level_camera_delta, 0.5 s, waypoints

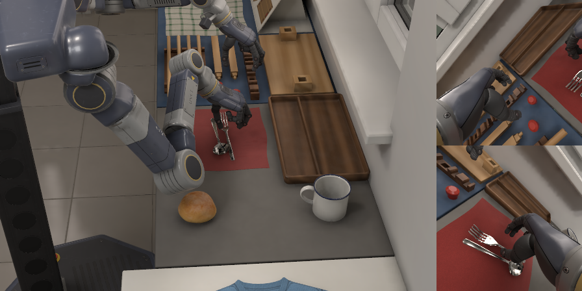R 28 1108 1458, 0 100 0, 99 0 15, 35, tips 15 22 125, 24 72 125, 7 72 125, -10 40 66, -22 39 59. L 63 1047 1662, -1 100 0, -98 0 20, 70, tips 15 -3 124, 24 -87 125, 6 -90 125, -10 -40 67, -21 -39 60. Base. Camera 1155, 0 63 78, 100 0 0

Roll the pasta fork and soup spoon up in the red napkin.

R552499413500485500503t500498500i500501500m500501500r500500500l500500499 L516550421500501499472t500486500i500513500m500515500r500500500l501500500 B500500500
